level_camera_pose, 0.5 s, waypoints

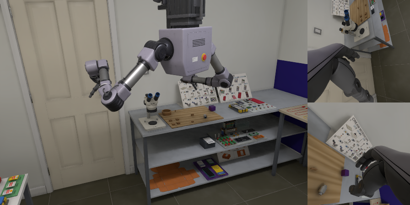R 343 543 1922, 44 90 7, 9 -13 99, 50, tips 15 14 124, 23 79 126, 5 79 125, -11 40 66, -27 38 59. L -388 427 1414, -42 91 6, -59 -23 -77, 96, tips 15 12 123, 26 -106 124, 5 -106 125, -16 -106 122, -40 -102 103. Base. Camera 1639, -2 33 94, 100 5 0
R586636730544590507509487599050t500500500i500500500m500500500r500500500l500500500 L403607604458591506441477423096t500500500i500500500m500500500r500500500l500500500 B500500500

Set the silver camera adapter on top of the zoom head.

R591648730557581487468536588051t500499500r500501499 L403607604458590506441477423096i500499500
